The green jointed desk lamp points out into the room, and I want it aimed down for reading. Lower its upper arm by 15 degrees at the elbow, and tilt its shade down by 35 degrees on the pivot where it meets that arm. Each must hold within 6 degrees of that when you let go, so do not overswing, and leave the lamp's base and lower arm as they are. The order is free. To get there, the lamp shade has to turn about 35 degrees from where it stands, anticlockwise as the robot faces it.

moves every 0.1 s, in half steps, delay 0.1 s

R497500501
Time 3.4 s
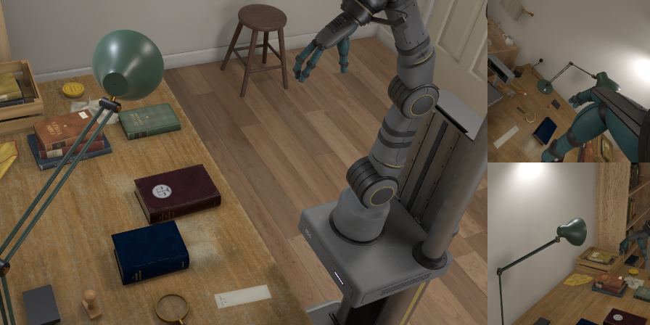C541 R554645489500600500409500458081t513490603i518589604m503590605e611667512

R483500500498500503500
R463502501493500510500
R430504500485500519500
R396506499477500526500
R374504496474502531500
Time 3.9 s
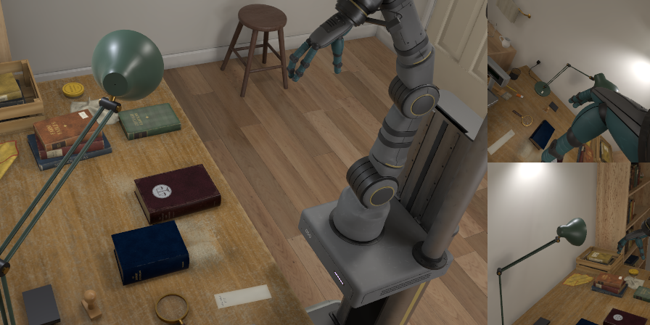C541 R549645489496600497409495458081t513490603i518589604m503590605e611667512

R361500494470506533500
R359494490468510532500
R358490484468514529500
R358484480469518527500
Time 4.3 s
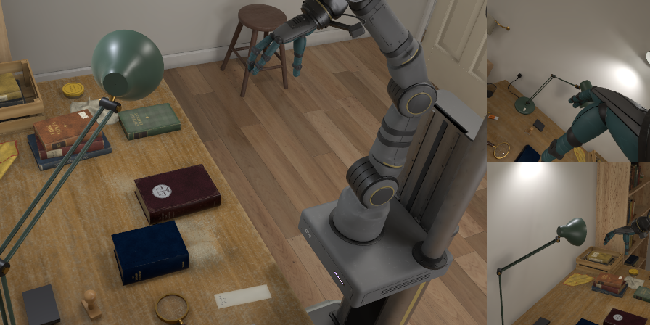C541 R528645488479596482411473462081t513490603i518589604m503590605e610667513

R359480476470522526500
R362476471470528523500
R367472467468532522500
R374472464469536520500
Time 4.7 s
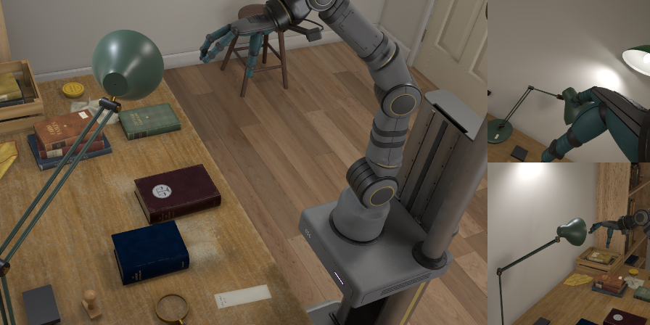C541 R505642484463588470413456478081t513490603i518589604m503590605e600667510

R382472463469538520500
R394476463472538520500
R407480462472538520500
R421490467474538521500
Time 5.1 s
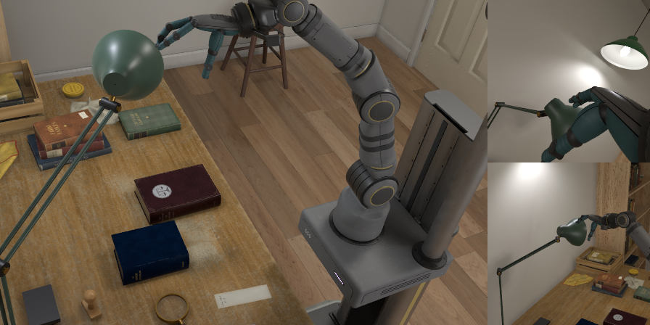C541 R485637478447578465416445505081t513490603i518589604m503590605e588669505

R436498473475536522500
R450504480478530521500
R466508486482522519500
R478510492488514514500
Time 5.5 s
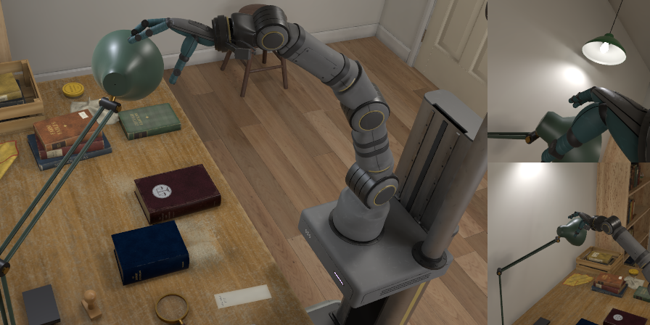C541 R473636474432566467426439529081t513490603i518589604m503590605e583671500

hold
hold
R499500502499500502500
hold
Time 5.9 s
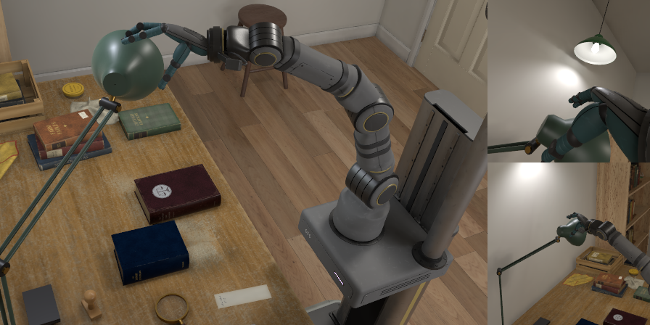C541 R470637473427560468432436536081t513490603i518589604m503590605e585671499

hold
hold
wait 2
R497498501
hold
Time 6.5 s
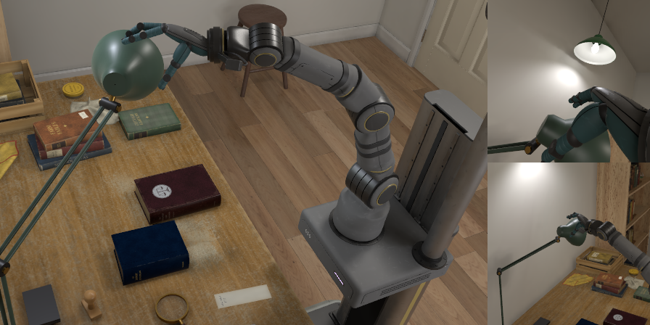C541 R470637473426560468432436536081t513490603i518589604m503590605e585671499

hold
hold
R496502502
R481516499498500499500t500505501i500495501m500495500
R463532497498498499500
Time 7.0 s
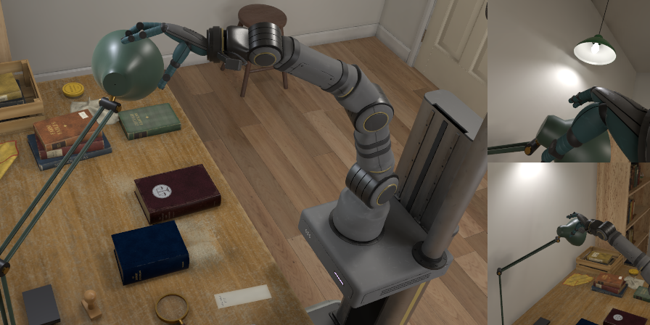C541 R470637473426560468432436536081t513490603i518589604m503590605e585671499

R446546494m500495500
R440552492498496499500t500506501i500497501m500499500
R441548494498498499500t500501500i500499500m500499500
R450542492i500500499
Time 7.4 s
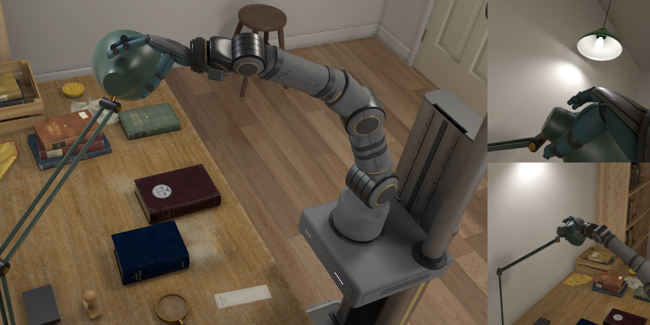C541 R462644471427560466431437536075t513496605i518583606m503585605e581673498

R463532494t500498500i500501500
R475524495i500501500
R484514499
hold
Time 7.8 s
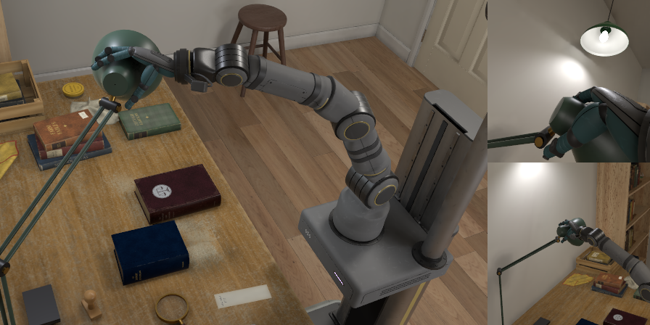C541 R456650470428560466431437536077t513495605i518584605m503584605e576675497

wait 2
Rt500502500i500498500m500497500
Rt500508500i500492500m500492500
Rt500511500i500489500m500488500
Rt500510500i500490500m500488500
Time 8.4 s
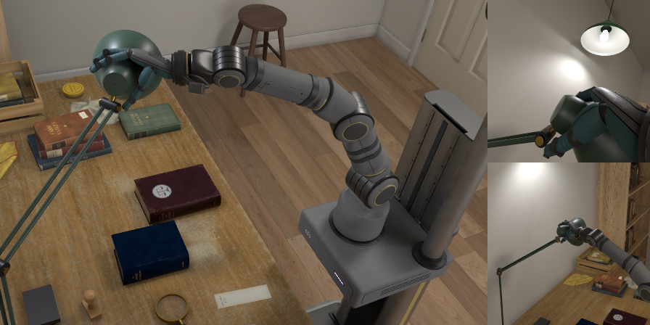C541 R455650470427560466431437536071t513497605i518580606m503581605e575675496

Rt500509500i500490500m500488500
Rt500510500i500489500m500503500
Rt500509500i500489500
Rt500504499i500497499m500496499
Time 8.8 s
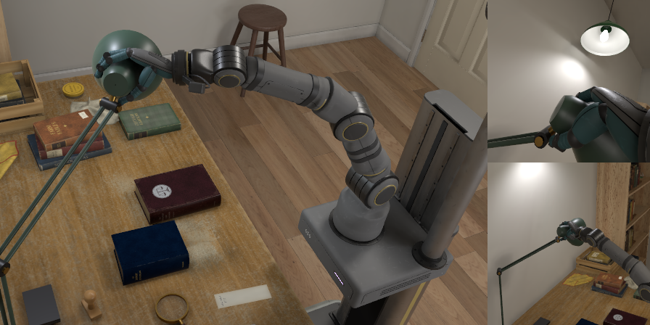C541 R455650470427560466431437536048t513509605i518568606m504571605e575675496

Rt501518497i499489498m500485497
Rt503534491i499478495m500483497
R499500502498500499500t504537489i499475494
R501504506491500503500t504538486i500472492m500488498
